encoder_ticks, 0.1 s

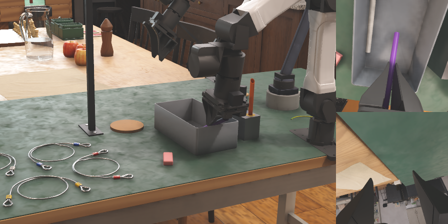R joints -2 -34 137 38 86 1, 303 -296 108, 63 5 -78, 0 100 6, 75. L joints -5 2 118 59 80 95, 343 251 65, 3 -16 -99, -99 -16 0, 11. Camera 858 1437 505, -31 -90 -31, -95 32 2
2024,1660,3611,2479,3024,2056,75,1996,2067,3390,2723,2964,3127,11

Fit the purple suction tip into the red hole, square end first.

2024,1660,3611,2479,3024,2056,75,1998,2065,3379,2743,2967,3133,5
